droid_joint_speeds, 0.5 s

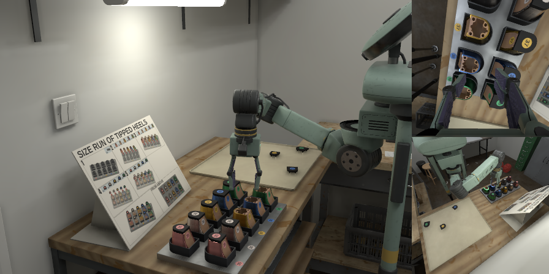R joints 17 107 -66 115 -65 102 -1, 507 279 967, 1 1 -100, 96 27 1, 59. Torso joints 581. Base. Camera 82 1337 1451, 44 -85 -29, -89 -46 -2

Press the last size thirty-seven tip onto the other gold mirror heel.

[0.90, -0.02, 0.17, 0.32, 0.17, -0.01, -1.20, 0.51, 0.000, 0.000, 0.000, 0.000]
